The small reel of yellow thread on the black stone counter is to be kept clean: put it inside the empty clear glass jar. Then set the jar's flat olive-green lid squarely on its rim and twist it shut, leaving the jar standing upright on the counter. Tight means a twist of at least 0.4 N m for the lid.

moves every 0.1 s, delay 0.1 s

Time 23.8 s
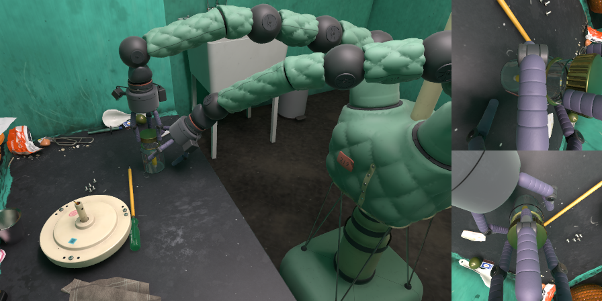C537 R444630443500600500509500400056e526559473 L449649443426567496433426497102e568568420

R503505500
hold
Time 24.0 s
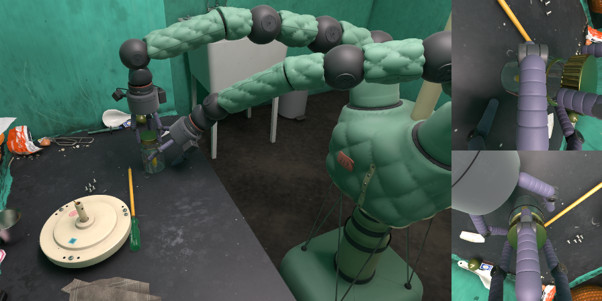C537 R444631443500600500509500400056e526559473 L449649443426567496433426497102e568568420

hold
hold
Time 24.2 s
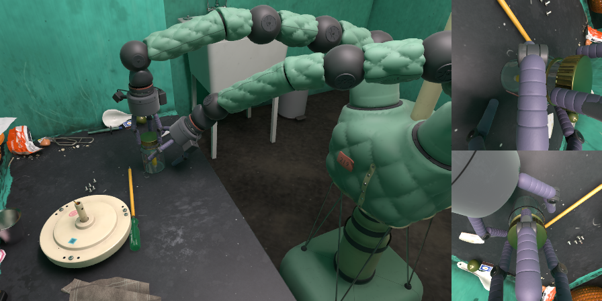C537 R444632443500600500509500400056e526559473 L449649443426567496433426497102e568568420

hold
R503501500 L502499499500500500460
R503504500500502500500 L502500499500500500460
